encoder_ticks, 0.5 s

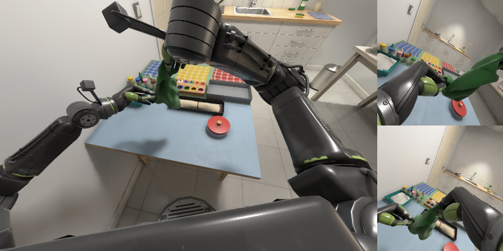R joints 88 17 -57 120 38 -112 87, 471 0 387, 40 23 -89, 91 -16 37, 0, tips 13 43 124, 22 51 126, 3 50 126, -13 47 122, -28 49 110. L joints 42 53 -44 116 70 -28 71, 498 74 257, 3 -94 -34, -100 0 -8, 0, tips 19 -43 124, 22 -56 127, 8 -48 126, -12 -47 122, -28 -48 109. Torso joints 395. Base. Camera 97 -9 576, 60 -9 -79, -14 -99 0
3052,2236,1395,3410,2477,772,3043,0,13,43,124,22,51,126,3,50,126,-13,47,122,-28,49,110,2527,2649,1549,3369,2849,1729,2853,0,19,-43,124,22,-56,127,8,-48,126,-12,-47,122,-28,-48,109,395,0,0,2048

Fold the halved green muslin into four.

3053,2237,1394,3411,2476,773,3043,0,20,80,103,19,26,114,5,37,119,-13,47,122,-28,49,110,2527,2649,1545,3369,2846,1734,2856,0,21,-80,103,18,-28,114,5,-38,119,-12,-47,122,-28,-49,109,396,0,0,2048
